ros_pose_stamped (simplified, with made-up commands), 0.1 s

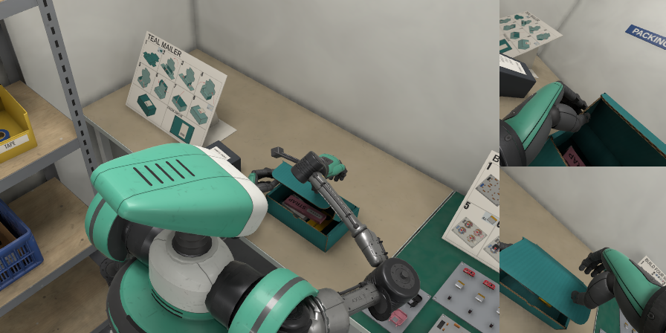R 545 5 213, 17 2 -99, 98 7 17, 44, tips 15 17 124, 21 76 126, 4 77 125, -12 77 121, -27 79 110. L 558 159 128, 90 -43 -6, -43 -86 -26, 0, tips 17 -41 124, 21 -57 127, 3 -53 125, -12 -56 120, -28 -49 110. Base. Camera -379 -485 1269, 56 45 -70, 63 -77 0
right_pose: {position: {x: 0.5447, y: 0.0049, z: 0.2128}, orientation: {x: 0.678, y: 0.730, z: 0.063, w: 0.056}}
right_gripper: {position: 0.0443}
right_thumb: {thumb_x: 0.0151, thumb_y: 0.0173, thumb_z: 0.1245}
right_index: {index_x: 0.0214, index_y: 0.0764, index_z: 0.1256}
right_middle: {middle_x: 0.0044, middle_y: 0.0769, middle_z: 0.1254}
right_ring: {ring_x: -0.0124, ring_y: 0.0767, ring_z: 0.1215}
right_little: {little_x: -0.0275, little_y: 0.0789, little_z: 0.1095}
left_pose: {position: {x: 0.5575, y: 0.1585, z: 0.1278}, orientation: {x: 0.683, y: -0.252, z: 0.683, w: 0.065}}
left_gripper: {position: 0.0000}
left_thumb: {thumb_x: 0.0167, thumb_y: -0.0413, thumb_z: 0.1237}
left_index: {index_x: 0.0206, index_y: -0.0571, index_z: 0.1272}
left_middle: {middle_x: 0.0034, middle_y: -0.0532, middle_z: 0.1248}
left_ring: {ring_x: -0.0118, ring_y: -0.0561, ring_z: 0.1200}
left_little: {little_x: -0.0279, little_y: -0.0493, little_z: 0.1096}
base: {forward: 0.0000, left: 0.0000, turn_left: 0.000}

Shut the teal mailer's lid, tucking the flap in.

right_pose: {position: {x: 0.5441, y: 0.0043, z: 0.2015}, orientation: {x: 0.681, y: 0.727, z: 0.062, w: 0.060}}
right_gripper: {position: 0.0447}
right_thumb: {thumb_x: 0.0154, thumb_y: 0.0169, thumb_z: 0.1245}
right_index: {index_x: 0.0211, index_y: 0.0768, index_z: 0.1252}
right_middle: {middle_x: 0.0044, middle_y: 0.0766, middle_z: 0.1253}
right_little: {little_x: -0.0276, little_y: 0.0791, little_z: 0.1095}
left_pose: {position: {x: 0.5581, y: 0.1583, z: 0.1246}, orientation: {x: 0.684, y: -0.256, z: 0.680, w: 0.067}}
left_thumb: {thumb_x: 0.0119, thumb_y: -0.0610, thumb_z: 0.1151}
left_index: {index_x: 0.0197, index_y: -0.0392, index_z: 0.1204}
left_middle: {middle_x: 0.0040, middle_y: -0.0488, middle_z: 0.1227}
left_ring: {ring_x: -0.0125, ring_y: -0.0564, ring_z: 0.1201}
left_little: {little_x: -0.0278, little_y: -0.0492, little_z: 0.1096}
base: {forward: -0.0001, left: -0.0001, turn_left: 0.000}
